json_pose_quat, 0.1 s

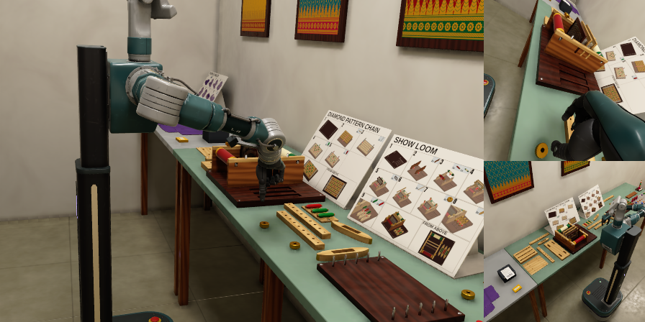R 361 -336 896, 0 0 -100, 47 88 0, 23, tips 15 21 124, 15 73 125, 6 43 74, -10 40 66, -21 39 59. Base. Camera -181 -1612 1348, 33 91 -25, 94 -33 5
{"arm": {"position": [0.361, -0.336, 0.896], "rotation": [0.001, 0.242, 0.970, -0.001], "gripper": 0.023, "thumb": [0.015, 0.021, 0.124], "index": [0.015, 0.073, 0.125], "middle": [0.006, 0.043, 0.074], "ring": [-0.010, 0.040, 0.066], "little": [-0.021, 0.039, 0.059]}, "base": [0.000, 0.000, 0.000]}

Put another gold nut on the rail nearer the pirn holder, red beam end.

{"arm": {"position": [0.358, -0.359, 0.868], "rotation": [0.000, 0.259, 0.966, -0.003]}}
